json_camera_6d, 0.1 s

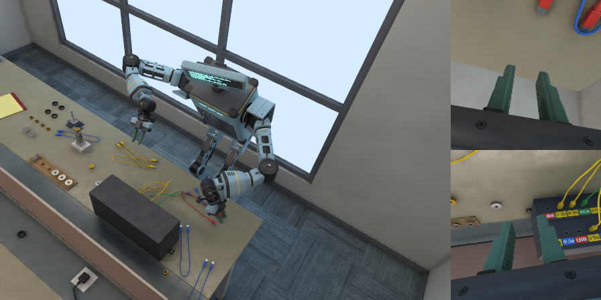R -492 -49 1860, -33 94 13, 92 34 -17, 28. L -14 347 1703, 32 80 50, 49 -60 64, 27. Base. Camera 1568, 12 -68 -72
{"right": {"position": [-0.492, -0.049, 1.860], "rotation": [0.201, -0.062, 0.978, 0.924, 0.345, -0.168], "gripper": 0.028}, "left": {"position": [-0.014, 0.347, 1.703], "rotation": [-0.812, -0.038, 0.583, 0.486, -0.596, 0.639], "gripper": 0.027}, "base": [0.000, 0.000, 0.000]}

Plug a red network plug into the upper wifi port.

{"right": {"position": [-0.493, -0.049, 1.860], "rotation": [0.201, -0.062, 0.978, 0.924, 0.344, -0.168], "gripper": 0.028}, "left": {"position": [-0.014, 0.347, 1.703], "rotation": [-0.812, -0.037, 0.583, 0.486, -0.596, 0.639], "gripper": 0.027}, "base": [0.000, -0.029, -0.002]}
